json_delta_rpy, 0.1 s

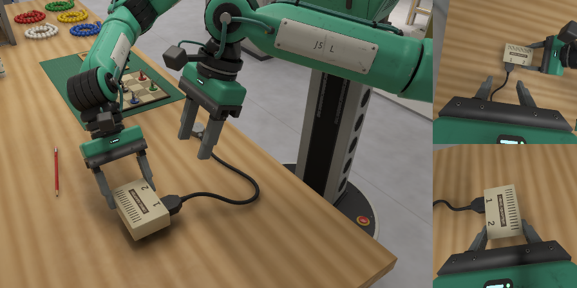R 723 -49 43, 16 55 -82, 96 -28 0, 70. L 654 58 179, 33 -10 -94, -28 -96 0, 54. Camera 1019 412 559, -61 -51 -60, -64 77 0

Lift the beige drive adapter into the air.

{"right": {"position": {"x": -1.7, "y": -0.3, "z": 14.5}, "grip": 0.54}, "left": {"position": {"x": 3.7, "y": -5.4, "z": -3.9}}}
